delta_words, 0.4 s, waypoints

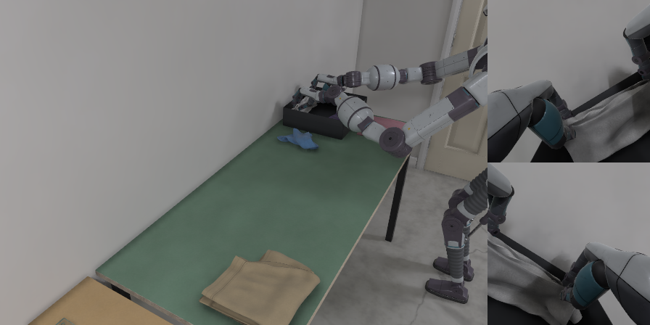R 388 978 2371, -49 81 31, -69 -58 44, 4, tips 23 37 154, 30 62 155, 3 61 155. L 274 975 2186, -50 81 32, 69 59 -42, 4, tips 20 -37 153, 30 -61 154, 11 -62 156. Base. Camera 1905, -1 52 85, 100 2 0

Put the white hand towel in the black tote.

R right 43 down 25 near 24 tipnear 3 tipright 5 close 4t503540484i498474488m504487493 L right 42 down 26 near 28 tipnear 4 tipright 5 close 4t505463486i498524488m496514492 B500500500
